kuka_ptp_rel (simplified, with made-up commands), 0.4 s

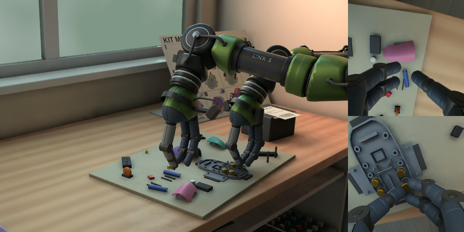R joints -46 0 90 23 -53 146, 363 130 44, -1 4 -100, -29 -96 -4, 2, tips 0 -10 146, 12 11 148, -12 7 146. L joints 7 -8 107 -40 -93 -99, 403 330 92, 0 0 -100, -3 100 0, 14, tips 0 16 146, 12 -15 147, -12 -15 147. Torso joints 698. Base. Camera -137 1069 457, 58 -77 -29, -79 -61 3

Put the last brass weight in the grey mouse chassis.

R: PTP_REL {A1 1.49, A2 -0.40, A3 -1.05, A4 4.65, A5 1.55, A6 -3.26}
R: GRIP(0.0)
L: PTP_REL {A1 0.05, A2 0.01, A3 -0.02, A4 0.02, A5 0.04, A6 -0.03}
L: GRIP(14.3)
